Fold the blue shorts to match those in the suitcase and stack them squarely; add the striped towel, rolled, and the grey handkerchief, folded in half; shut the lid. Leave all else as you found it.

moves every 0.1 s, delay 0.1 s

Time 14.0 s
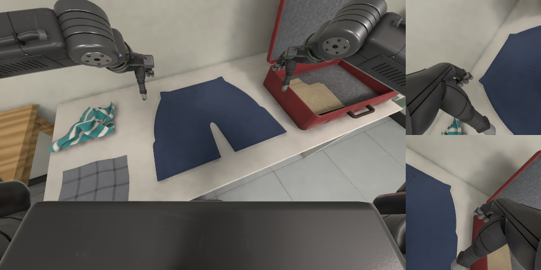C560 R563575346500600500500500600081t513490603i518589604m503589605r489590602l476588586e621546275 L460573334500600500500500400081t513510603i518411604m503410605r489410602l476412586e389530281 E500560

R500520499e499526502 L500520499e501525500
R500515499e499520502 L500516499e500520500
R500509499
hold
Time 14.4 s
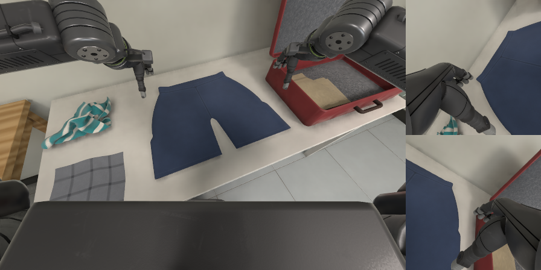C560 R563573346500600500500500600081t513490603i518589604m503589605r489590602l476588586e621545275 L460571334500600500500500400081t513510603i518411604m503410605r489410602l476412586e389529281 E500560

hold
hold
hold
R492504495500499500500t500504501i500496501m500496500r500496500l500497502 L497503505t500496501i500504501m500504500r500505500l500503502e501498500
R483507491500498500500t500510501i500490501m500490500r500490500l500493504e497495504 L495505512500499500500t500490501i500510501m500510500r500510500l500507504e502494500
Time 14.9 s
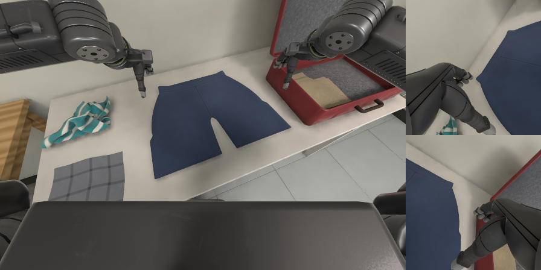C560 R563573346500600500500500600081t513490603i518589604m503589605r489590602l476588586e621546275 L460571334500600500500500400081t513510603i518411604m503411605r489410602l476412586e389530281 E500560

R472513486500497500500t500508501i500489501m500488500r500488500l500491504e495491508 L492508520500498500500t500492501i500511501m500512500r500512500l500509504e503490500
R464516482500496500500t500505500i500496500m500495500r500495500l500496502e492487512 L490511527t500495500i500504500m500505500r500505500l500504502e506488502
R458519479500496500500t500504500i500497500m500496500r500497500l500498501e489485515 L488513530501497500500t500496500i500503500m500504500r500503500l500502501e506489503
R456520478500496500500t500511501i500495500r500498500l500499501e486483518 L487514532t500489501i500505500l500502501e507494506
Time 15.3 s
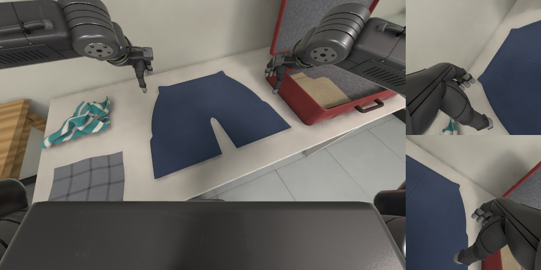C560 R554577342500600500496500600067t513499605i518578606m503579605r490579602l476580590e619544277 L458573341500600499502499400067t513501605i518422606m503421605r490421602l476420590e390527281 E500560

R456520477500495500500t500502500i500499500l501499500e483483521 L488515532501497500500t500498500i500501500l501501500
R455520477500495500500t500510500i500496500m500497500l501499500e479481524 L489515531t500490500i500504500m500503500r500501500l501501500
R456520477500495500500t500497499i500501500m500499500e476478525 L490516530501497500500t500503499i500499500m500501500
R456520477500495501500m500501500e471475526 L491516529501497500500m500499500
